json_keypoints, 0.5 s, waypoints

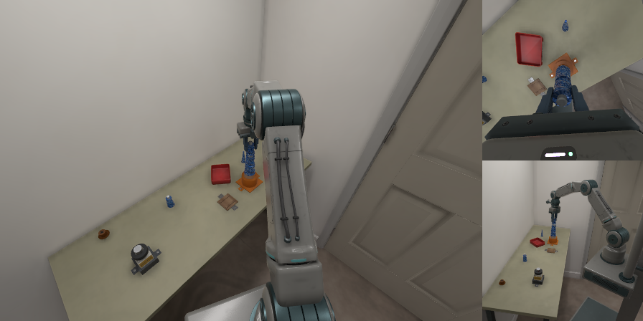R 663 -136 228, 1 1 -100, 0 -100 -1, 34. Base. Camera 3 124 788, 71 -23 -67, -31 -95 0
{"arm": {"points": [661.8, -136.9, 348.1, 663.1, -109.0, 228.4, 663.0, -162.5, 227.9]}, "base": [0.0, 0.0, 0.000]}

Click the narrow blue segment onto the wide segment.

{"arm": {"points": [661.0, -139.4, 330.9, 662.6, -114.8, 211.4, 662.6, -158.7, 210.4]}}
